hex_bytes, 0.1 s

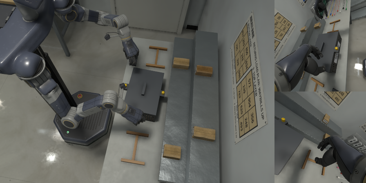R -5 1080 421, 1 100 3, 97 0 -26, 33, tips 14 23 125, 24 71 125, 6 70 125, -10 40 66, -21 39 60. L -44 1061 788, 0 100 0, -50 0 87, 32, tips 15 -23 124, 24 -70 125, 6 -70 125, -10 -41 66, -21 -39 59. Base. Camera 1312, 0 88 47, 100 0 0

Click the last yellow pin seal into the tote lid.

done
